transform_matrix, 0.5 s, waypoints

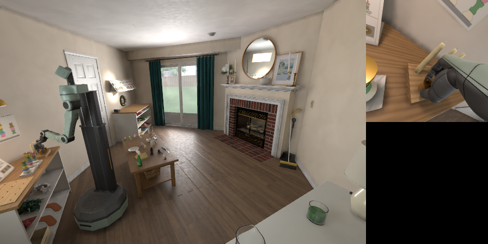R 16 -645 76, 0 -1 -100, -2 -100 1, 13, tips 19 34 148, 21 79 150, 8 53 82, -14 48 73. Base. Camera 1353 1292 853, -94 -16 -29, -15 99 -4
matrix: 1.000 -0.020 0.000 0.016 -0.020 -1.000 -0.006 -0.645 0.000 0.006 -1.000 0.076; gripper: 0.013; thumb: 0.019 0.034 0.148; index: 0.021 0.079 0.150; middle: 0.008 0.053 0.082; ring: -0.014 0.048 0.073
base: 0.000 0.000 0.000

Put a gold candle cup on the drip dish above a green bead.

matrix: 1.000 -0.028 0.001 0.044 -0.028 -1.000 0.003 -0.616 0.001 -0.003 -1.000 0.146; gripper: 0.000; thumb: 0.021 0.048 0.144; index: 0.023 0.065 0.146; middle: 0.008 0.054 0.076; ring: -0.014 0.050 0.068
